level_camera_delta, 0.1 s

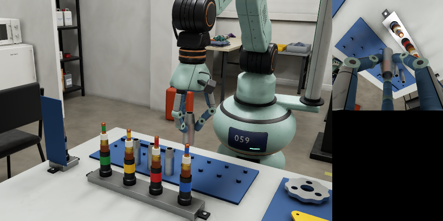R 59 276 718, 0 100 0, -99 0 16, 20, tips 0 -18 145, 16 9 145, -16 9 146. Base. Camera 469, 1 32 95, 100 -2 0

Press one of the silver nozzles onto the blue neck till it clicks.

R496470468500500500485t500521489i473485482m527485481 B500500500
